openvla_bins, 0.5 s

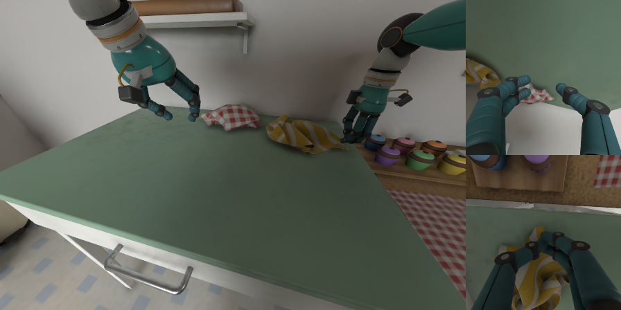R 335 -48 451, 1 78 62, -14 62 -77, 0, tips 0 -2 141, 12 3 145, -12 3 146. L -118 -92 339, 16 43 89, -99 6 15, 40, tips 0 29 146, 12 -28 147, -12 -28 147. Base. Head 0 36. Camera 1061, 0 -81 -58

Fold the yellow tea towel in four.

130 131 134 128 128 128 0 128 123 130 128 132 129 128 132 129 128 128 128 128 128 128 80 128 128 128 128 128 128 128 128 128 128 128 128 128 128
